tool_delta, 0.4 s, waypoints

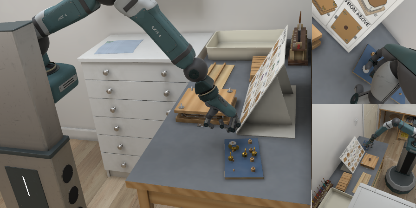R 133 665 1101, -23 97 6, 94 24 -24, 25, tips 16 19 108, 16 74 108, 6 44 74. Base. Camera 711, -5 44 90, 99 12 0

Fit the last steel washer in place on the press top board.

R493529512473504505494t500504498i500498500m499500500 B500500500
